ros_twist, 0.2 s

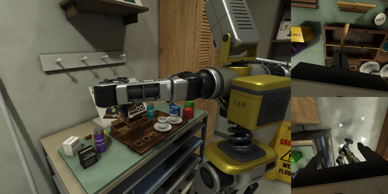R 289 -369 197, 0 0 -100, -81 -58 0, 110. L 354 421 123, 0 1 -100, 30 -95 -1, 4. Base. Camera -416 545 501, 90 -30 -31, -32 -95 -4

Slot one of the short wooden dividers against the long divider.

right_twist: {linear: {x: 0.000, y: 0.000, z: 0.000}, angular: {x: 0.00, y: 0.00, z: 0.00}}
right_gripper: {position: 0.110}
left_twist: {linear: {x: -0.019, y: -0.078, z: -0.034}, angular: {x: 0.01, y: -0.01, z: 0.50}}
left_gripper: {position: 0.004}
cmd_vel: {linear: {x: 0.000, y: 0.000}, angular: {z: 0.00}}
